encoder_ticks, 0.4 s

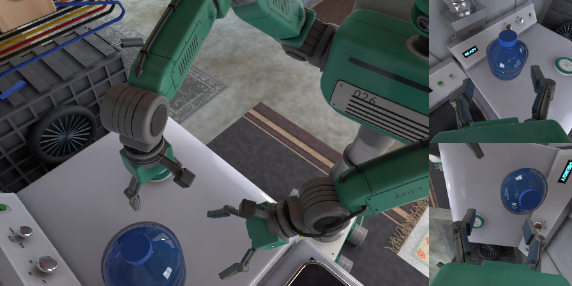R joints 137 15 22 66 -27 -78 116, 615 -313 314, -1 0 -100, 98 -21 0, 86. L joints 133 -15 36 81 -31 0 20, 615 -166 252, 54 -61 -59, -67 -73 14, 100. Torso joints 417. Base. Camera 811 -36 872, -50 -36 -79, -58 81 0
3612,2220,2298,2797,1746,1164,3362,86,3557,1878,2462,2969,1690,2050,2276,100,417,0,0,2048

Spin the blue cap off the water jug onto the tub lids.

3427,2145,2256,2544,1818,1142,3634,86,3344,1861,2483,2809,1538,2225,2168,100,417,0,0,2048
